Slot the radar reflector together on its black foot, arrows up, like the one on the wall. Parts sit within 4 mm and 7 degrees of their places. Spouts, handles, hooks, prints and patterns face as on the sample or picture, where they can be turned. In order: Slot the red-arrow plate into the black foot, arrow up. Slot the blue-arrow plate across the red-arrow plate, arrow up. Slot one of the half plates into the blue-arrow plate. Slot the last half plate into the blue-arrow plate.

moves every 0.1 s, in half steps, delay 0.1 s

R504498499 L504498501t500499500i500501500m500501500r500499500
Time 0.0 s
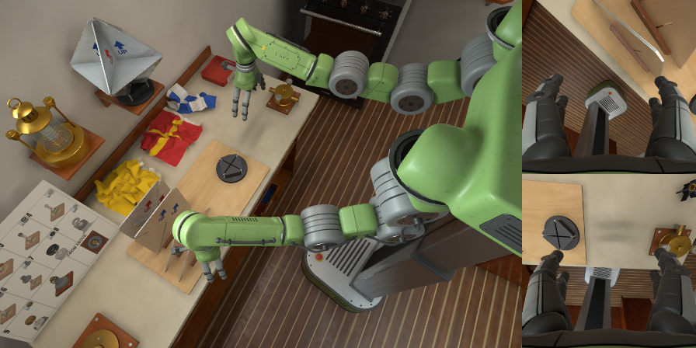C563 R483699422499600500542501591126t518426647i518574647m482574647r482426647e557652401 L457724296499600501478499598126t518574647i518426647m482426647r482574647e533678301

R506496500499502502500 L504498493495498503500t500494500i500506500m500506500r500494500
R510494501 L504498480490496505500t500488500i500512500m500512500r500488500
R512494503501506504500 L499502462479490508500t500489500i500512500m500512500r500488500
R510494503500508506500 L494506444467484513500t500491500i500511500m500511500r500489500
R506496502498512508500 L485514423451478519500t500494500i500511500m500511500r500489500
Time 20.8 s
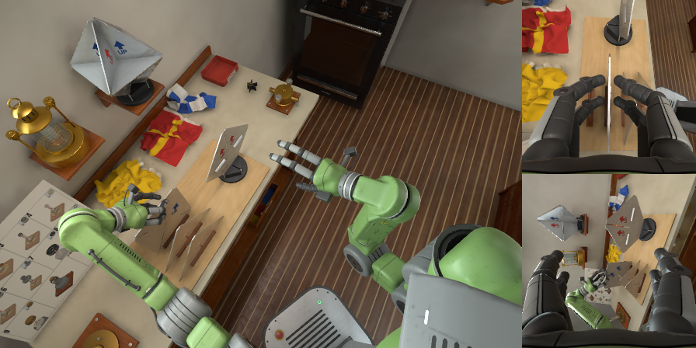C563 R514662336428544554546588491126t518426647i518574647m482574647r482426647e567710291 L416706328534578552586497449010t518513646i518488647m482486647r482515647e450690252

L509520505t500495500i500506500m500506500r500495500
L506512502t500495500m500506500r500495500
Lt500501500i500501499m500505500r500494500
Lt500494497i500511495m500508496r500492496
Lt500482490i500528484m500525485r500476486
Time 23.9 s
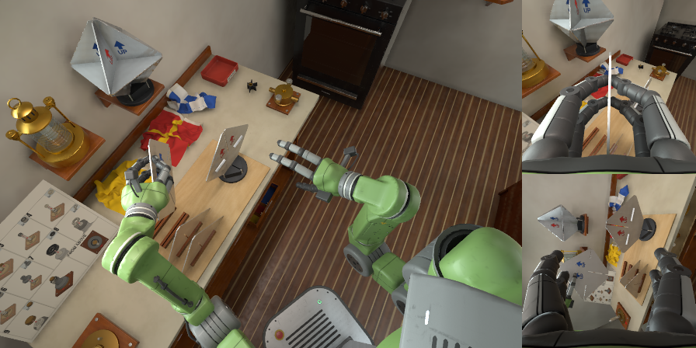C563 R514662336428544554546588491126t518426647i518574647m482574647r482426647e567710292 L431652333483536592599505516000t518506646i518494646m482495646r482507646e467696248

L543458517517464505500
L543460517517464505500
L543462517517464505500
L543462517515464505500
L539460516515464506500
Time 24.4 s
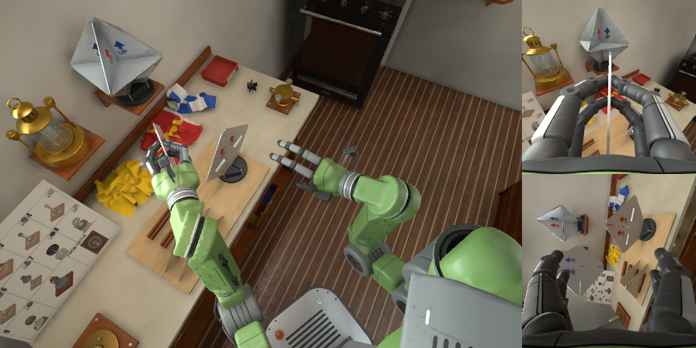C563 R514662336428544554546588491126t518426647i518574647m482574647r482426647e567710291 L442641339451520585587504549000t518506646i518494646m482495646r482507645e484699257

L536464513513468506500
L530472511511474505500
L521478506510480503500
L514484502508488502500
L507492498504494501500
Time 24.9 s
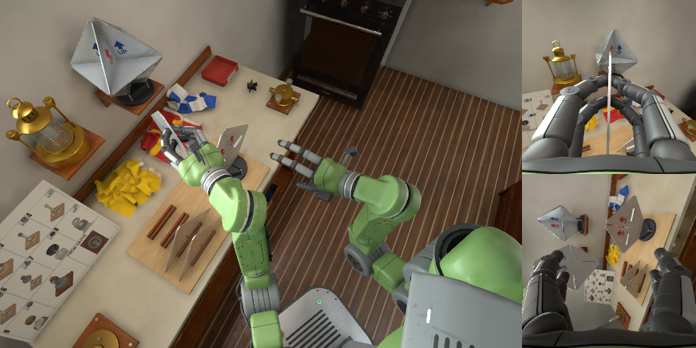C563 R515662336428544554546588491126t518426647i518574647m482574647r482426647e567710291 L448635341434512574575502566000t518506646i518495646m482495646r482507645e494698263

L501496496
hold
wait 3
L499498496
hold
L499498496
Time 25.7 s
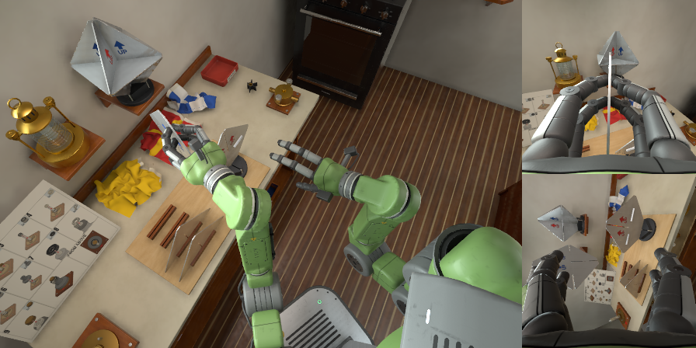C563 R515662336428544554546588491126t518426647i518574647m482574647r482426647e567710292 L448634341433511573574501567000t518506646i518495646m482495646r482507645e495698264

hold
hold
B500498501
B501492504
B503483508
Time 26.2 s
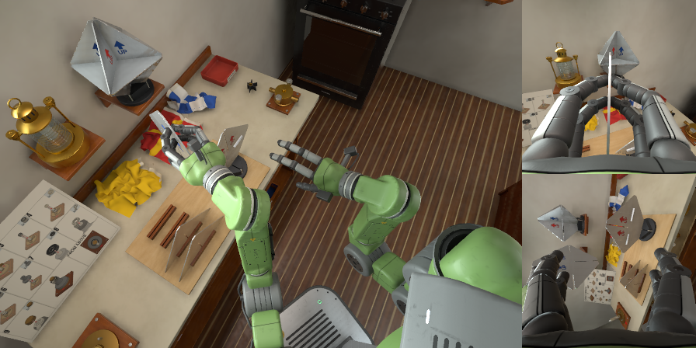C563 R514662336428544553546588491126t518426647i518574647m482574647r482426647e567710292 L448635341433511573574501567000t518506646i518495646m482495646r482507645e495698264

B505473513
B507465517
B508457521
B510451524
B511444527
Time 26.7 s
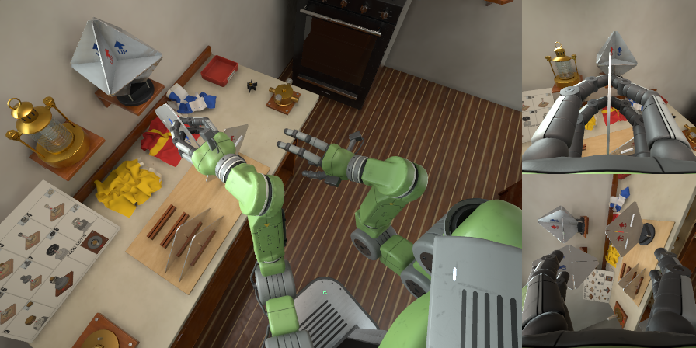C563 R520662346425544549547588493126t518426647i518574647m482574647r482426647e574710303 L453635347429511570570501571000t518506646i518495646m482495646r482507645e503698272

B512440529
B512438531
B513436532
B513435532
B513435531
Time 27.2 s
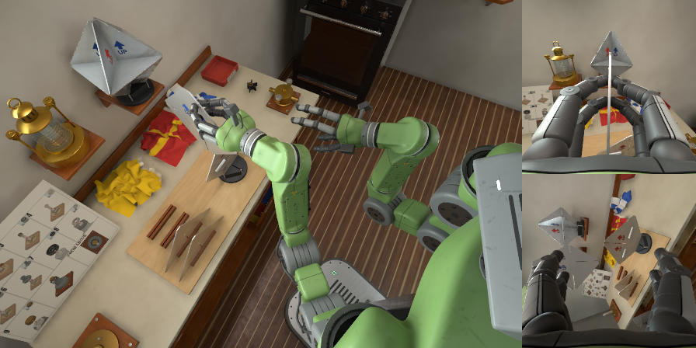C563 R528662365420544541547588499126t518426647i518574647m482574647r482426647e586710328 L462634359422511561562501579000t518506646i518495646m482495646r482507645e519698289

B513437531
B512440530
B511446527
B509452523
B508459520
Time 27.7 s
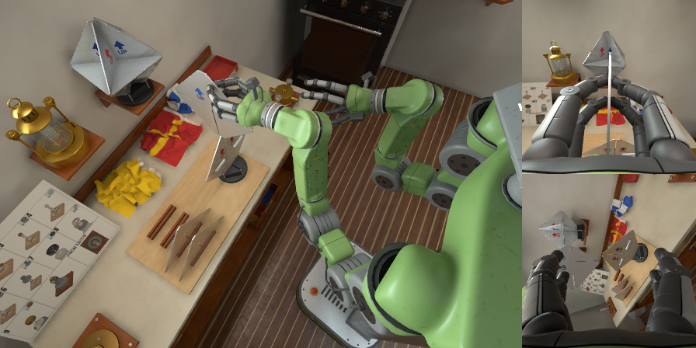C563 R535662386416544532547588503126t518426647i518574647m482574647r482426647e596710354 L469635373416511553553502585000t518506646i518494646m482495646r482507645e534698309

B506466517
B505474513
B503483508
hold
hold
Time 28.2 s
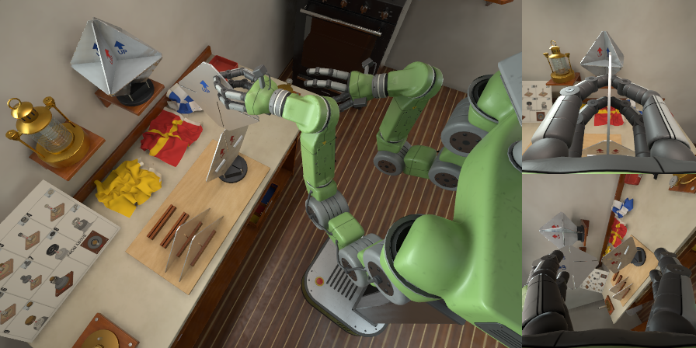C563 R537662395415544528547588505126t518426647i518574647m482574647r482426647e600710368 L472635379413511549549502587000t518506646i518495646m482495646r482507645e540698320

hold
hold
hold
Lm500540469
hold
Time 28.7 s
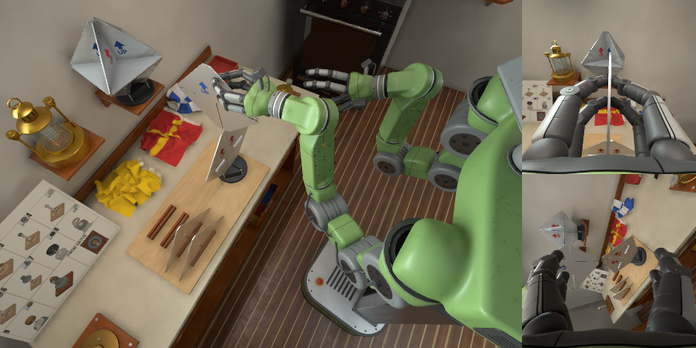C563 R536662394415544528547588506126t518426647i518574647m482574647r482426647e600710369 L471635378413511549549501587000t518506646i518495646m482495646r482507645e540698320

hold
hold
hold
L502508494503500503500
L504518495505500506500
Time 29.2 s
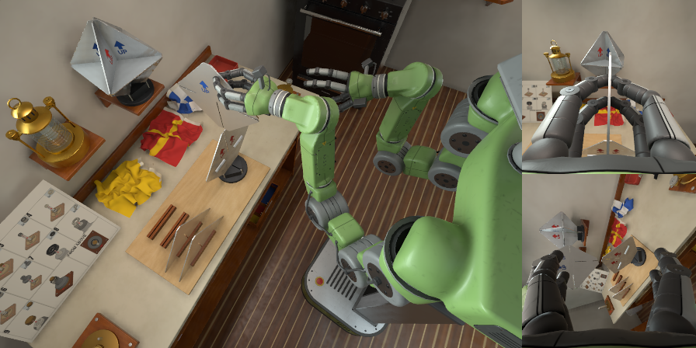C563 R536662394415544528547588506126t518426647i518574647m482574647r482426647e601710369 L472635379413511549549501587000t518506646i518495646m482495646r482507645e540698320

L504526493505500506500
L504528493505500506500
L502538494
L501544496
L499556498
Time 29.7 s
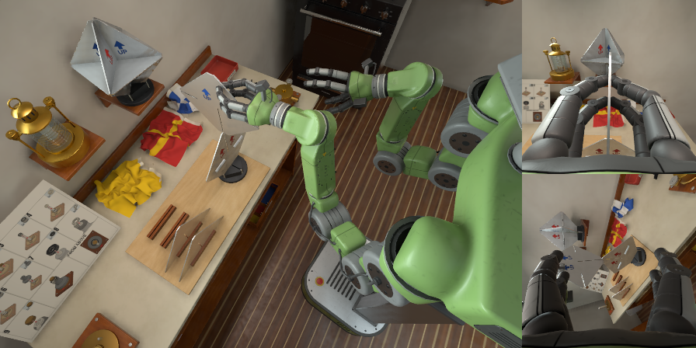C563 R536662394415544528547588506126t518426647i518574647m482574647r482426647e601710369 L472643378413506549549500587000t518506646i518494646m482495646r482507645e543705314

L499566498
L499574498
L501572498
L500562500
L501546498
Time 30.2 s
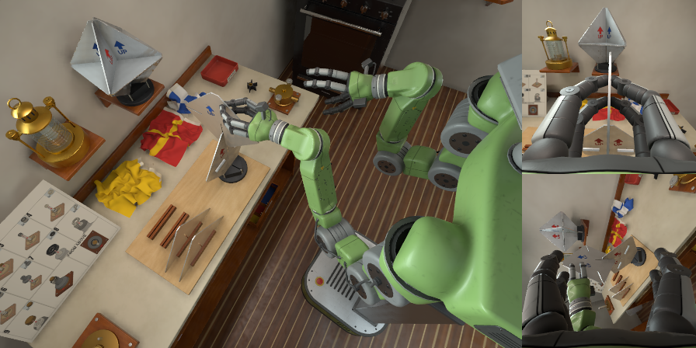C563 R536662394415544528547588506126t518426647i518574647m482574647r482426647e601710369 L471661378413506549549501587000t518506646i518494646m482495646r482507645e548715304

L501530498
L502518499
L502508499
L502504499
hold
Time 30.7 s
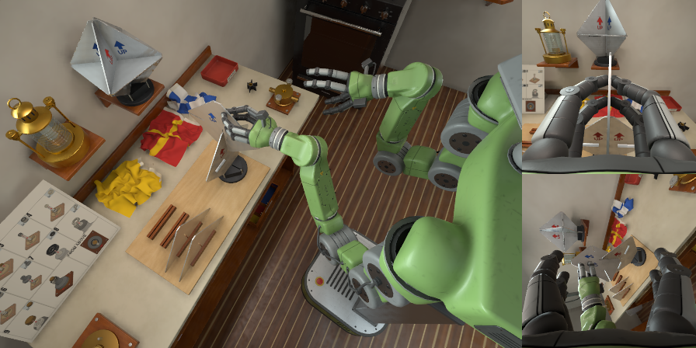C563 R536662394415544528547588506126t518426647i518574647m482574647r482426647e600710369 L471667378413506549549500587000t518506646i518495646m482495646r482507645e550719300

hold
hold
L502504499
L502514499
L502522499
L502526499
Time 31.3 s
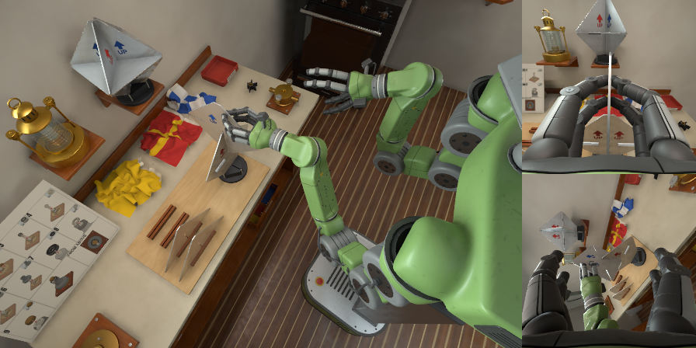C563 R536662394415544528547588506126t518426647i518574647m482574647r482426647e601710369 L471670378413506549549501587000t518506646i518495646m482495646r482507645e551719299

L501532498
L499540498
L498550499
L498558501501500498500
L496566501
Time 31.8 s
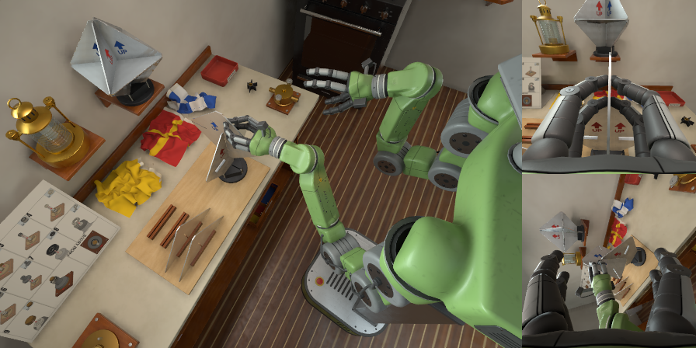C563 R536662394415544528547588506126t518426647i518574647m482574647r482426647e600710369 L471680379413506549549500587000t518506646i518494646m482495646r482507645e553723294

L496564501499500498500
L496554499
L498542499
L501534498
L501530498500500500500
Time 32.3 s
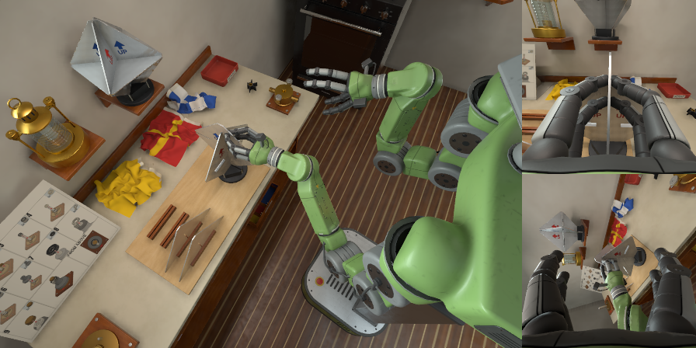C563 R536662394415544528547588506126t518426647i518574647m482574647r482426647e600710369 L469695379413508549549500587000t518506646i518495646m482495646r482507645e556726289

L501530498
L501528498
L501520498
L500512500500500500500
L501508498
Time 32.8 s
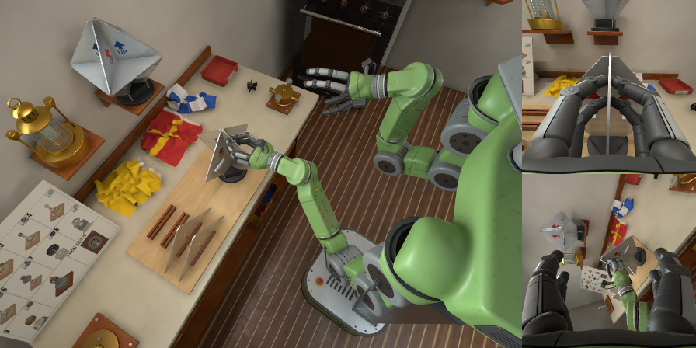C563 R536662394415544528547588506126t518426647i518574647m482574647r482426647e600710369 L469702379413509549549500587000t518506646i518494646m482495646r482507645e557727286

L501504498
hold
hold
hold
Lt500476485i500535476m500532479r500468479
Lt500491496i500513494m500512495r500488495
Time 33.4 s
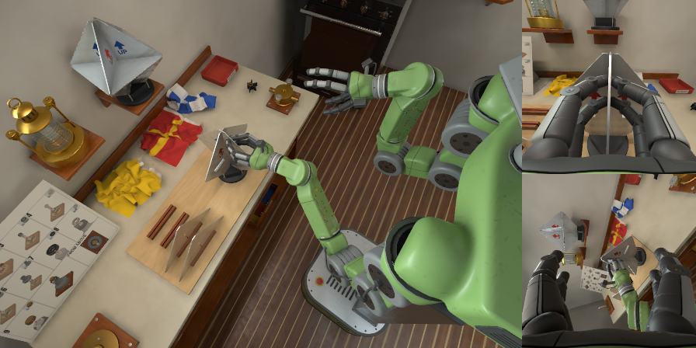C563 R537662394415544528547588506126t518426647i518574647m482574647r482426647e600710369 L469703379413508549549500587000t518507646i518494646m482494646r482507645e557727286

Lt500501500i500499500m500500501r500500501
Lt500501500m500499500r500501500
Lt500501499i500499499m500499499r500501499
Lt500502499i500499499m500499499r500502499
Lt500505499i500494499m500494499r500505499
Lt500513501i500486500m500486500r500513500
Lt500514501i500484500m500485501r500514501
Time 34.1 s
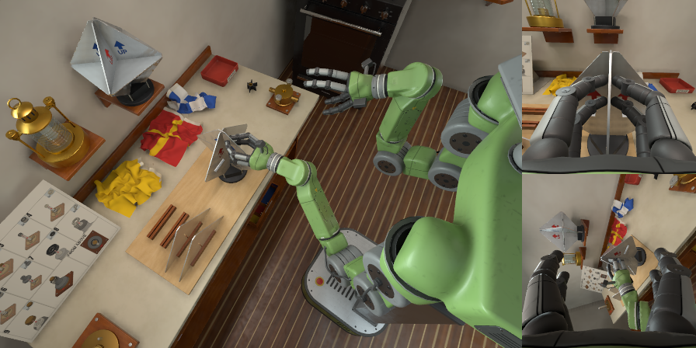C563 R536662394415544528547588506126t518426647i518574647m482574647r482426647e600710369 L469703380413509549549500587007t519512645i518489646m482489646r482512645e557727286

Lt500510501i500489500
Lt500504500
Li500498500
L503496497
L510488493
L523474486
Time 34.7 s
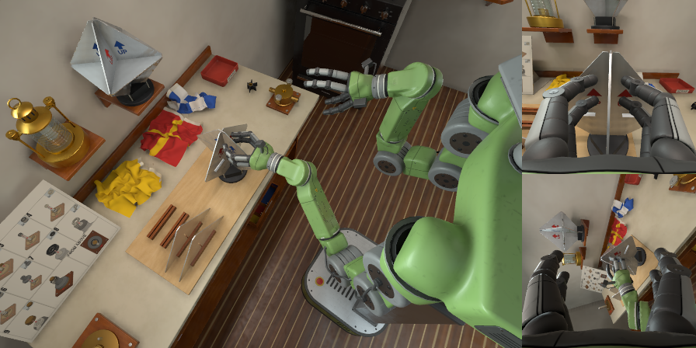C563 R536662394415544528547588506126t518426647i518574647m482574647r482426647e600710369 L469703379413509549549500587033t519524646i518476646m482476647r482524647e557727286

L538456476499502498500
L544446469497506495500
L533450472490516491500
L514462479486524485500
L500474487482530482500
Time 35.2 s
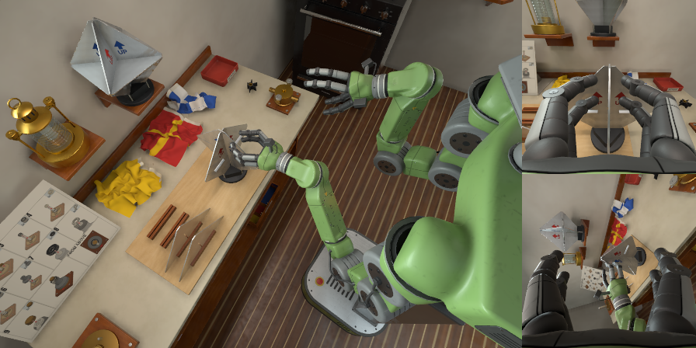C563 R537662394415544528547588506126t518426647i518574647m482574647r482426647e600710369 L477693374416513553554501584033t519524646i518476646m482476647r482524647e559726283

L493482490483532480500
L487488482483532480500
L480492467483532480500
L469504441484530483500e459484498
L458512417486530485500
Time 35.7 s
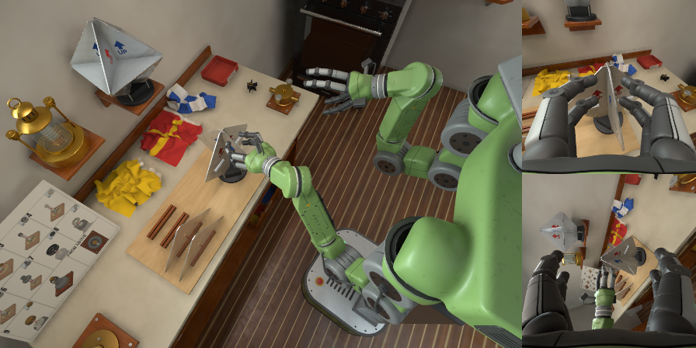C563 R536662394415544528547588506126t518426647i518574647m482574647r482426647e600710369 L475690370437535569574502567033t519524646i518476646m482476647r482524647e553721285

L454520401489526488500
L453524397490522491500
L455528397492518493500
L453526399493514496500
L455528399495512496500
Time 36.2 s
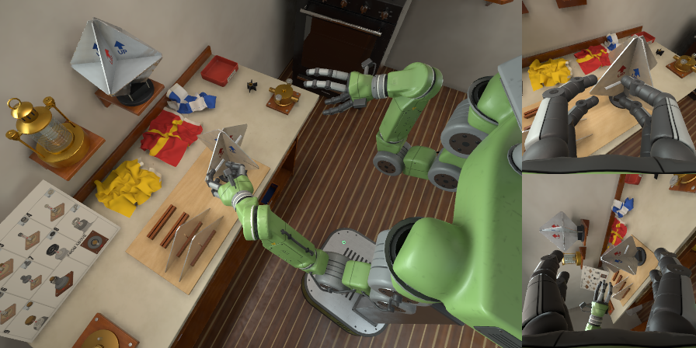C563 R536662394415544528547588506126t518426647i518574647m482574647r482426647e600710369 L464696346457548576587501549033t519524646i518476646m482476647r482524647e545718279

L455530399497512497500
L455532399497510497500
L455530399497508497500e461492470
L455530399496508499500e457492469
L455532399496510499500e456488466
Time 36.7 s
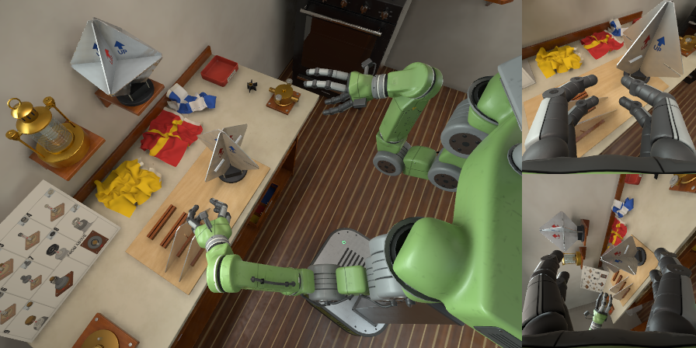C563 R536662394415544528547588506126t518426647i518574647m482574647r482426647e600710369 L452704320466551579592500540033t519524646i518476646m482476647r482524647e537716272

L455532397496508499500e455482462
L455532397496508499500e454478459
L455530399496508499500e452476457
L456530400496508499500e448472456
L456530400496508499500e448468451
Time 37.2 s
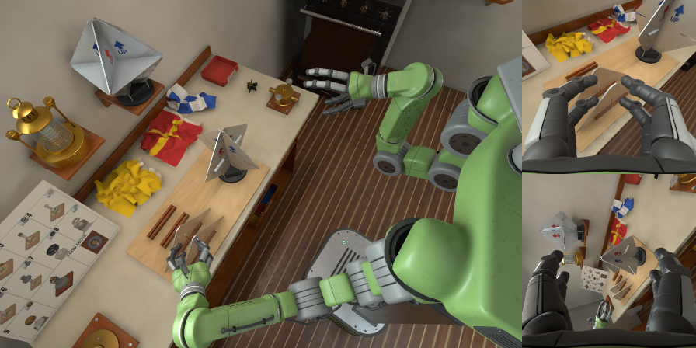C563 R536662394415544528547588506126t518426647i518574647m482574647r482426647e600710369 L440712294473553580595500532033t519524646i518476646m482476647r482524647e525711262

L456530400496508499500e448462451
L462526410496506501500e451460452
L468522424496506501500
L476516445
L485510464498502499500
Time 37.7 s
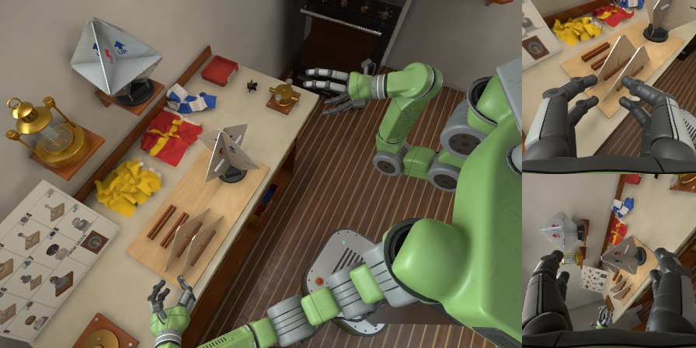C563 R536662394415544528547588506126t518426647i518574647m482574647r482426647e600710369 L430720269480555581597500525033t519524646i518476646m482476647r482524647e512701249

L494504484
hold
hold
L504496501
hold
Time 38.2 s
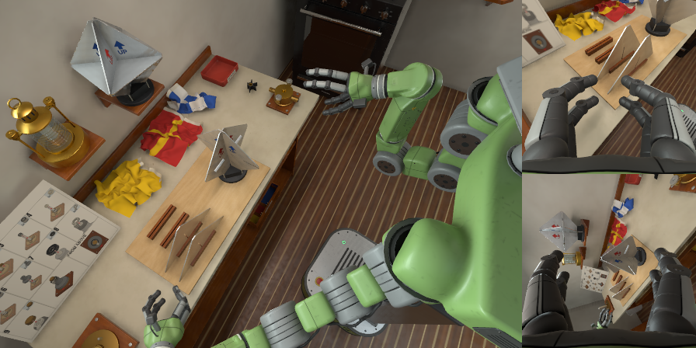C563 R536662394415544528547588506126t518426647i518574647m482574647r482426647e600710369 L427722265481556581597500524033t519524646i518476646m482476647r482524647e509698246

B497504496
B493510489
B487518480
B482525472
B476532465
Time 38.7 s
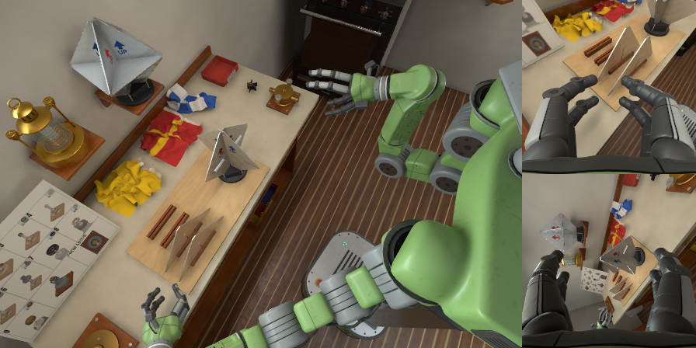C563 R539662393415544531547588504126t518426647i518574647m482574647r482426647e602710365 L426721266483556581598500521033t519524646i518476646m482476647r482524647e507698245

B472538458
B468544451
B466550445
B463554441
B461557438
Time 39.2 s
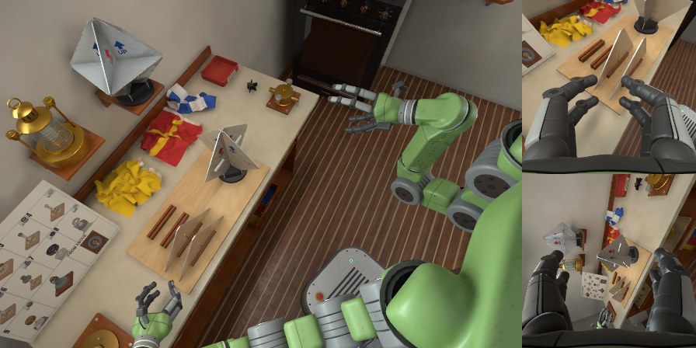C563 R553662377421544543547588497126t518426647i518574647m482574647r482426647e611710340 L422721270495556583600500505033t519524646i518476646m482476647r482524647e499698236

B459559435
B459561434
B458562433
B459561434
B460559436
